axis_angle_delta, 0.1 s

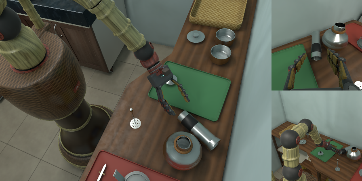R 709 14 102, 64 -42 -65, -54 -84 2, 82. Base. Camera 766 -427 930, -27 47 -84, 94 31 -13

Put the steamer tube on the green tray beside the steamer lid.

position: 0.7 -0.3 -1.6; rotation: 0.64 -0.76 0.09 0.2
base: 0.0 0.0 0.0
